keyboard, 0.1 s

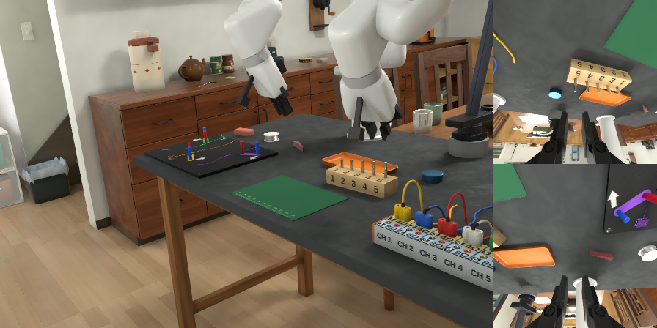R 77 288 1398, 39 90 19, -46 1 89, 20. L 262 285 1069, 31 84 45, -84 1 55, 20. Camera 454, -3 31 95, 100 8 0

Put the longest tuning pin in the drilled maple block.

esc
